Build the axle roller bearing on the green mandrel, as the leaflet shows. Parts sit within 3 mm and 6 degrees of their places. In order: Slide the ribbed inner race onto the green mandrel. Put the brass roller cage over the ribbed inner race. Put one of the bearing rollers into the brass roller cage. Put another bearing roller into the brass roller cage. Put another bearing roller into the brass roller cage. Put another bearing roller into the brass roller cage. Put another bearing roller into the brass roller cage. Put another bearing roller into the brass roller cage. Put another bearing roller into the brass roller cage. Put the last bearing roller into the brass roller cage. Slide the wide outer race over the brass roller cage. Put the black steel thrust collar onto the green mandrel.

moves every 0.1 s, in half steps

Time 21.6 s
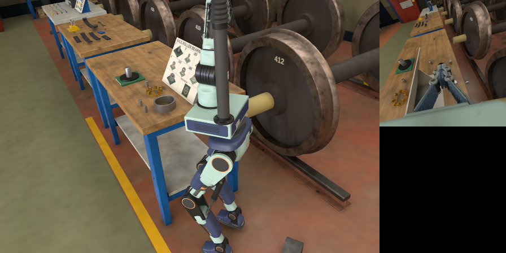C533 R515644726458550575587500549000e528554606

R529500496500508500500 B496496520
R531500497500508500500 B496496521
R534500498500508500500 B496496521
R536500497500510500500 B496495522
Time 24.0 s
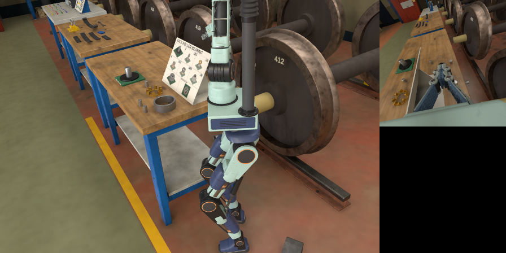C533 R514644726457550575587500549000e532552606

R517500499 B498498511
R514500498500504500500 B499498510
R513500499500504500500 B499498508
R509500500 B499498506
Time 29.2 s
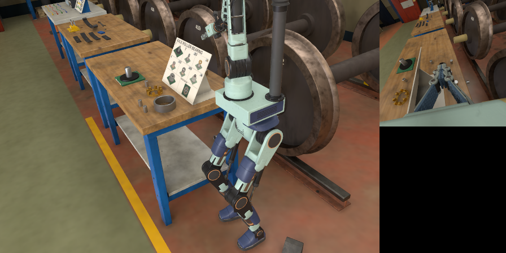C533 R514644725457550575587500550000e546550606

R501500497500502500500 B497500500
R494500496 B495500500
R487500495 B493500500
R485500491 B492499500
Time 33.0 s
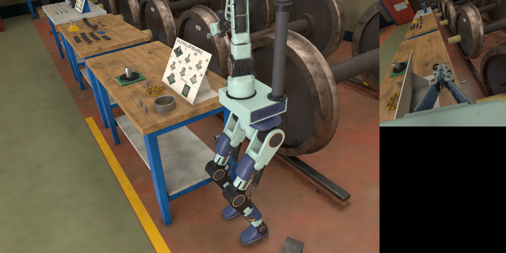C533 R524644729463550578591500543000e550550608

B500500469
B500500466
B500500462
B500500459
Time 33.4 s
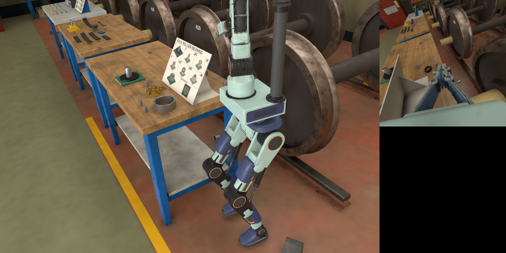C533 R537644731472550582594500533000e551550608

B500500455
B500500453
B500500450
B500500446
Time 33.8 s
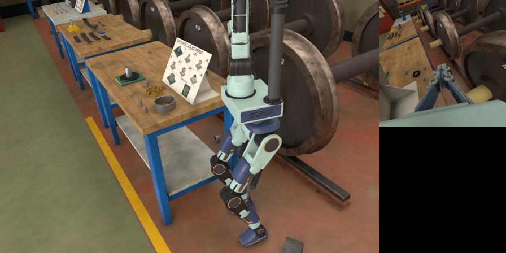C533 R556644733484550585598500519000e553550609

B500500442
B500500441
B500500438
B500500435
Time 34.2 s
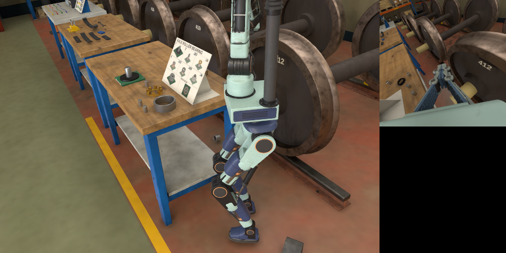C533 R581644731499550586600500501000e554550610

B500500433
B500500430
B500500429
B500500426
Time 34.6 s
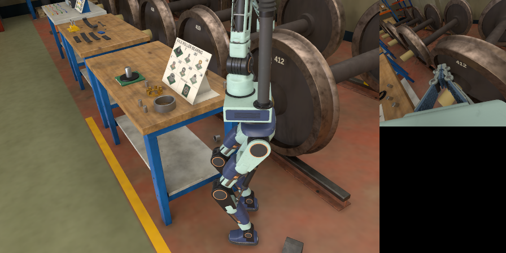C533 R608644723518550585598500479000e557550610

B500500424
B500500423
B500500422
B500500419
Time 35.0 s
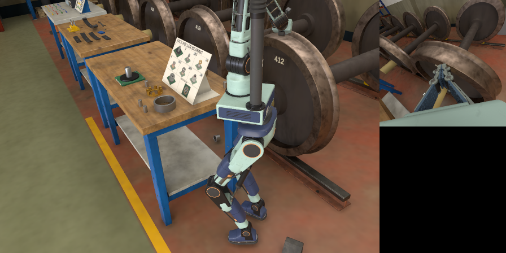C533 R636644708537550578590500457000e559550610

B500500418
B500500417
B500500415
B500500416
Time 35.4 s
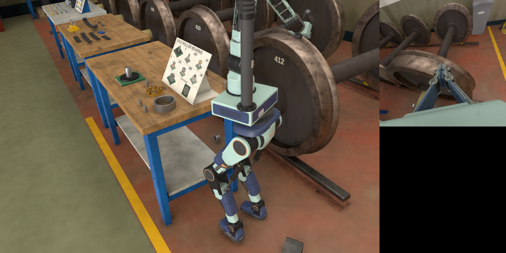C533 R661644684556550566576500435000e562550610

B500500414
B500500415
B500500414
B500500413
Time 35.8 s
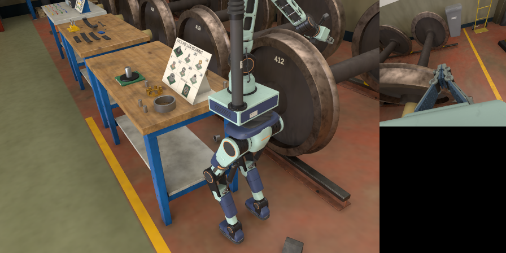C533 R680644654571550549557500418000e564550608

B500500414
B500500413
B500500414
B500500415
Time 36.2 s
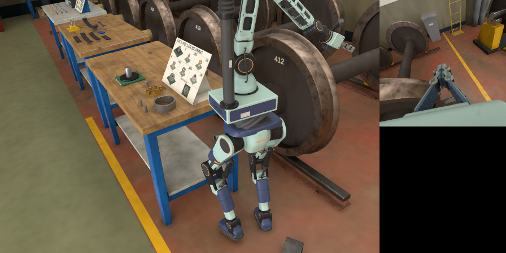C533 R690644620582550528533500406000e567550606

B500500415
B500500415
B500500416
B500500418
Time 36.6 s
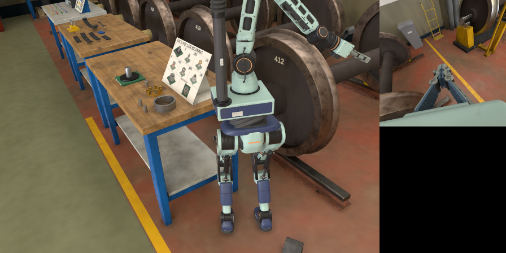C533 R691644590586550509511500401000e568550604

B500500420
B500500421
B500500421
B500500423
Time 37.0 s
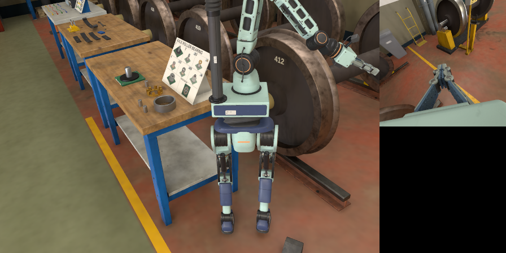C533 R683644554585550485483500401000e569550601

B500500425
B500500429
B500500430
B500500431
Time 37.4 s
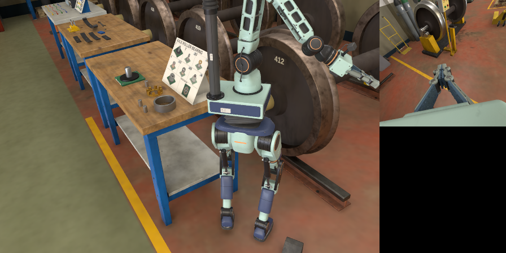C533 R669644527580550467461500408000e569550599

B500500435
B500500437
B500500439
B500500441
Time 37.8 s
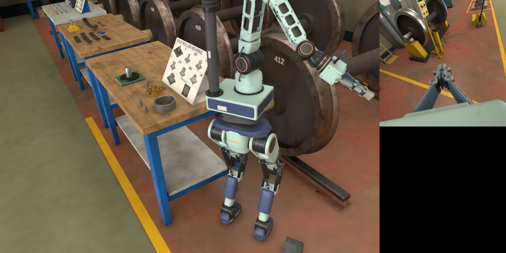C533 R653644506572550452444500417000e568550597

B500500446
B500500449
B500500451
B500500454
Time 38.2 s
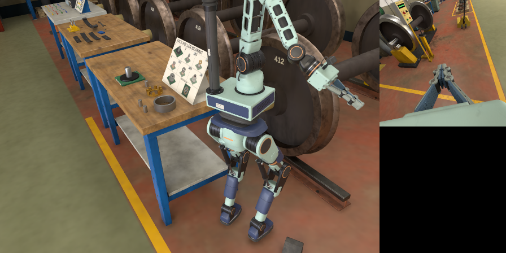C533 R637644493563550441432500427000e568550595

B500500458
B500500462
B500500465
B500500469
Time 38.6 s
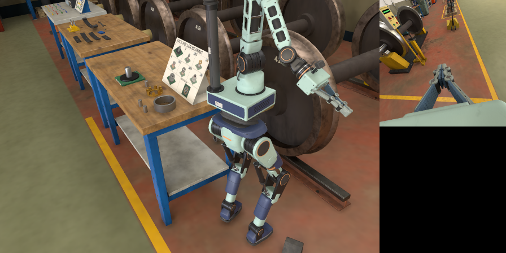C533 R624644484555550434423500436000e567550594

B500500472
B500500476
B500500479
B500500483
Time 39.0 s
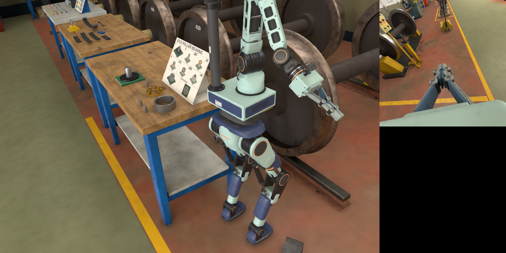C533 R615644479550550430419500442000e566550593

B500500487
B500500491
B500500494
B499500497
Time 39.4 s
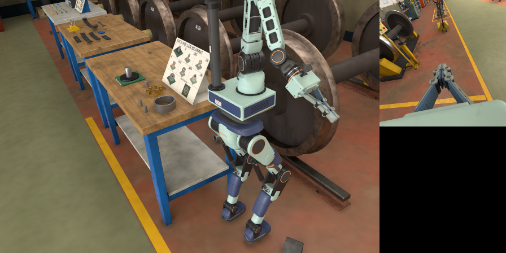C533 R611644477548550428417500445000e566550593

B495500500
B486501501
B476502500
B467502500
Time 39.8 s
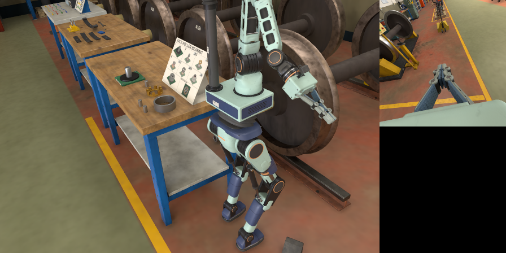C533 R606644475548550428417500445000e561550590

B459502500
B451503500
B446503500
B440503500
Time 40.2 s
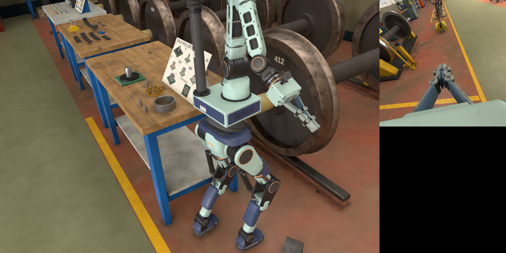C533 R588644464548550428417500445000e543550580

B436503500
B434504500
B433504500
B433504500
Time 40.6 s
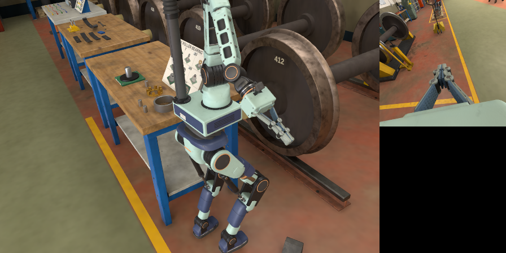C533 R563644450548550428417500445000e518550565

B434504500
B436504501
B439503501
B444503500
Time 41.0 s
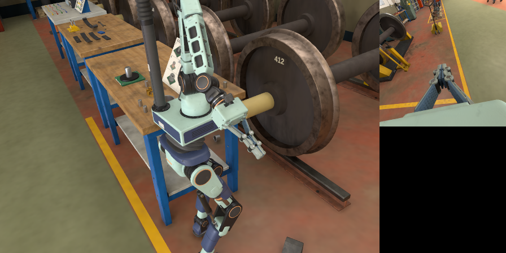C533 R539644435548550428417500444000e494550551

B451503500
B459503500
B467502500
B475501500
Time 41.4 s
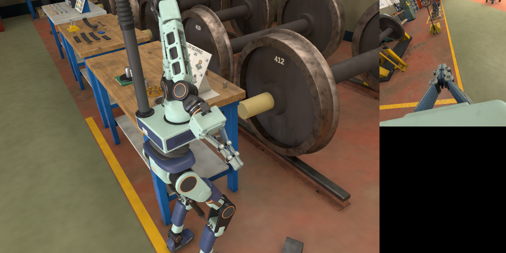C533 R523644427548550428417500444000e477550541

B484501500
hold
hold
hold
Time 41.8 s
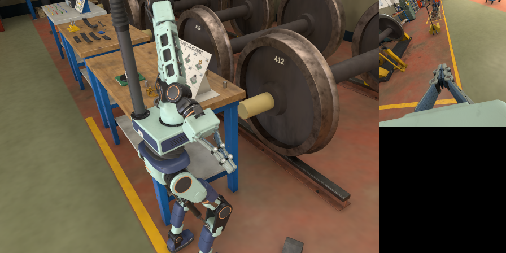C533 R518644424548550428417500444000e474550539

hold
hold
hold
R511500506498494501540
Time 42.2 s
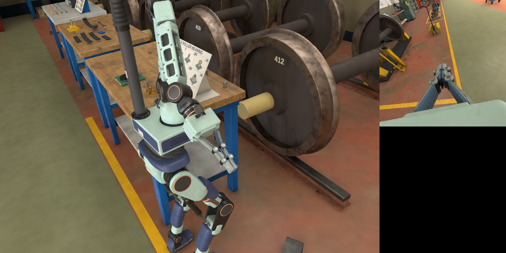C533 R519644424548550428417500444000e474550540

R523502511494486501540
R538504520489478501540
R548504528487472501540
R555502534483468501529
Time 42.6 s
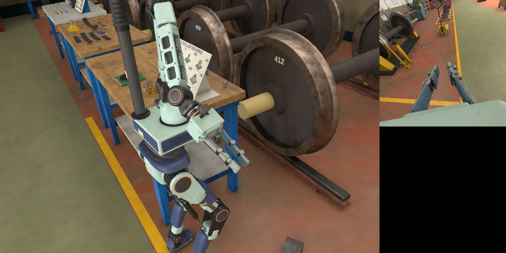C533 R526644428558546433426495433033e475550537

R556502536483466501500
R555502539482466499500
R554500541482466499500
R553500544482466499500
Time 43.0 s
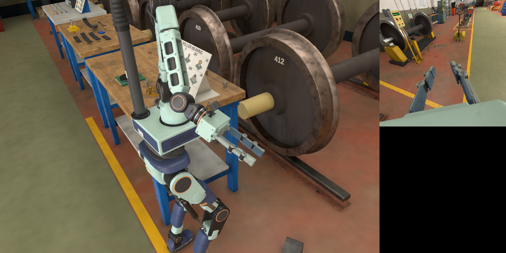C533 R537645436572539442443485419048e476551533

R551502545482466499500
R550502547481466498500
R550502552480466496500
R547502555480468496500
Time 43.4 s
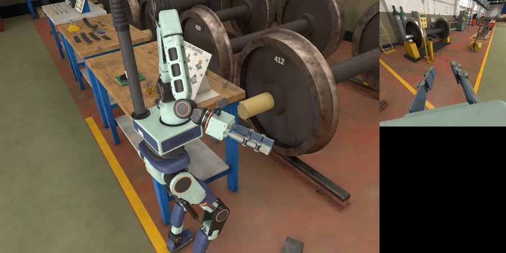C533 R549645448587529460467472410048e479553527

R546504556480468496500
R543502560480468494500e506512466
R542504562481468493500
R538504564481468493500
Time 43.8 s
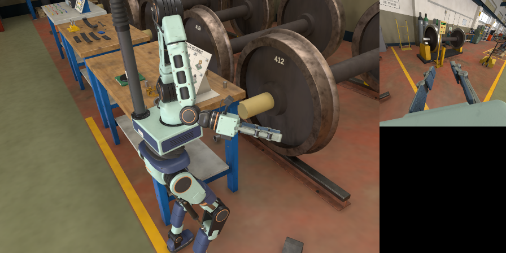C533 R559646461595521478488459410048e481555521

R537504567480468494500
R534504570479468492500
R531504572480468489500
R530506574482468489500
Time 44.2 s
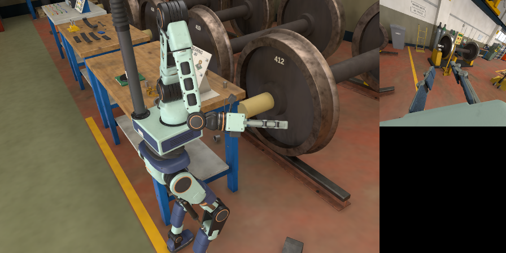C533 R566646476599513498506445416048e485558514

R528506575482468489500
R524506577481468487500
R521506579481470487500
R518506582481470487500
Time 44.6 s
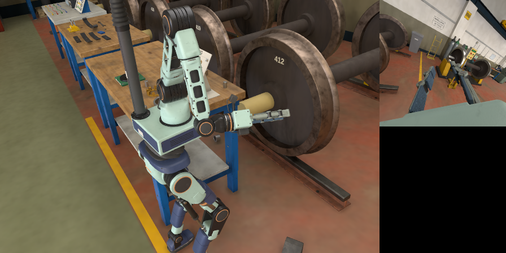C533 R572648493598505520518433428048e490562508

R515506586483470486500e517518475
R511506587482470484500
R507506587481470482500
R504508591481470482500
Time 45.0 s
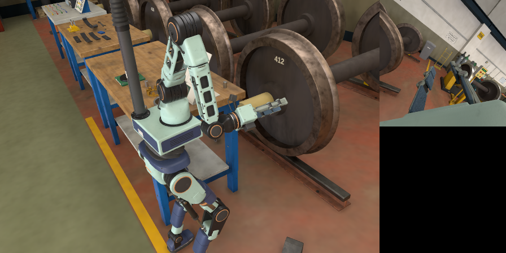C533 R574649510592499539523422441048e495566504

R503508587484472483500
R499508589483470482500
R494508588483472482500
R491508590485472481500
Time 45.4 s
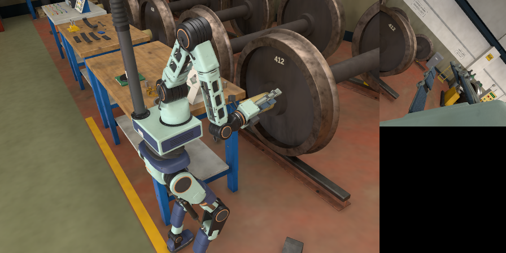C533 R574651532580492560522411460048e501570501

R489510591485472481500
R485510588484472479500
R482510585486472478500
R479510584486472478500e530518497
